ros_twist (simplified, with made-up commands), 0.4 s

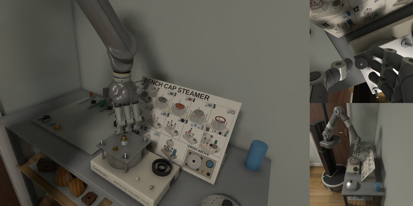R 524 36 947, 0 0 -100, -4 -100 0, 35, tips 0 -30 176, 30 28 178, 0 28 178, -30 28 178. Base. Camera 282 -511 1342, 51 73 -45, 84 -54 7

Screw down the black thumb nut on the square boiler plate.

twist: {linear: {x: 0.001, y: -0.001, z: 0.008}, angular: {x: -0.01, y: -0.01, z: 2.04}}
gripper: {position: 0.035}
thumb: {thumb_x: 0.000, thumb_y: 0.000, thumb_z: 0.000}
index: {index_x: 0.000, index_y: 0.000, index_z: 0.000}
middle: {middle_x: 0.000, middle_y: 0.000, middle_z: 0.000}
ring: {ring_x: 0.000, ring_y: 0.000, ring_z: 0.000}
cmd_vel: {linear: {x: 0.000, y: 0.000}, angular: {z: 0.000}}
